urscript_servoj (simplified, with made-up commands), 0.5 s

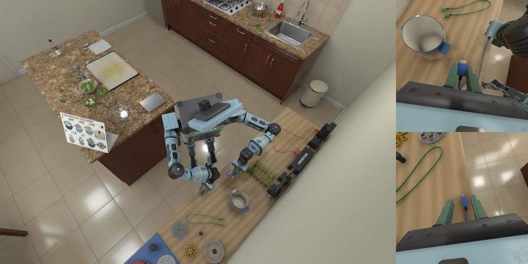R joints 102 11 -114 95 -119 100 151, 478 -125 51, 31 -55 -77, -87 -49 -1, 40. L joints 93 56 -79 126 -108 59 17, 454 138 185, 35 -47 -81, -81 -58 -1, 20. Torso joints 469. Base. Camera 872 -238 1643, -51 12 -85, 26 97 -2
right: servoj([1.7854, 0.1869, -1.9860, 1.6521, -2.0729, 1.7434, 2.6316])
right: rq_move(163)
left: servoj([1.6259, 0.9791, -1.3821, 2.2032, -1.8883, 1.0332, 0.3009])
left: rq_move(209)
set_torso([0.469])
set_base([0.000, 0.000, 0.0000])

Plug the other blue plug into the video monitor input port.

right: servoj([1.7731, 0.1798, -1.9921, 1.6147, -2.0382, 1.7531, 2.5765])
right: rq_move(232)
left: rq_move(255)
